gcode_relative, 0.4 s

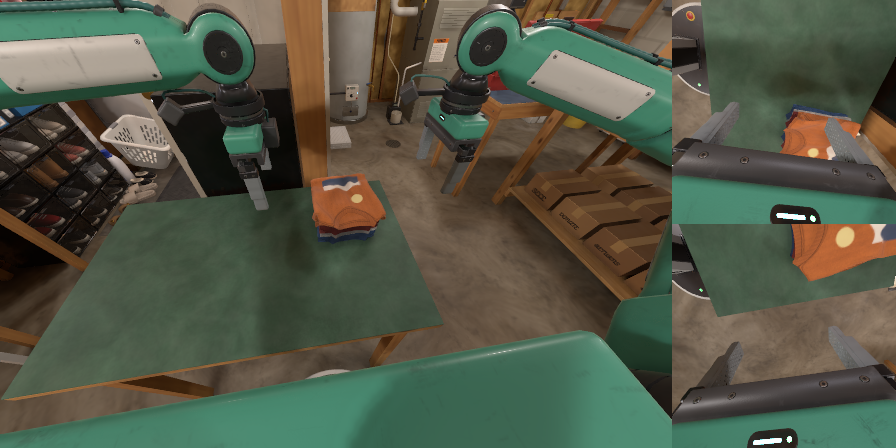R 489 -273 277, -1 2 -100, 100 1 -1, 110. L 493 74 282, 0 0 -100, 100 -1 0, 110. Base. Head -9 49. Camera 132 -13 553, 65 -10 -75, -15 -99 0

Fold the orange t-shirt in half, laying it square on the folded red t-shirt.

M2
